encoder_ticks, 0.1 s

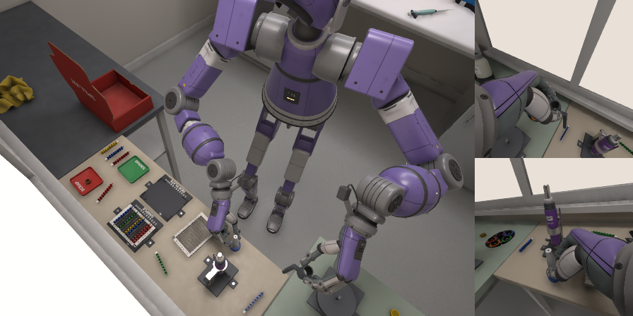R joints 49 31 -62 104 6 -47 100, 487 25 852, 14 65 -75, 98 -21 0, 5, tips 15 33 124, 16 62 125, 6 44 70, -10 40 61. L joints 50 55 -21 122 41 -71 87, 540 224 1078, 36 -55 -75, -84 -54 0, 20, tips 15 -29 125, 20 -65 125, 4 -64 125, -12 -60 122. Torso joints 477. Base. Camera 751 128 1737, -51 -22 -83, -45 89 4
2603,2399,1338,3235,2112,1514,3180,5,15,33,124,16,62,125,6,44,70,-10,40,61,2613,2674,1811,3435,2517,1246,3043,20,15,-29,125,20,-65,125,4,-64,125,-12,-60,122,477,0,0,2048

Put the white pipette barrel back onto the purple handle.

2604,2400,1338,3237,2113,1512,3180,0,16,43,121,17,53,122,6,44,67,-10,41,59,2613,2674,1811,3435,2517,1246,3043,6,16,-39,122,20,-59,123,4,-62,124,-12,-60,122,477,0,0,2048
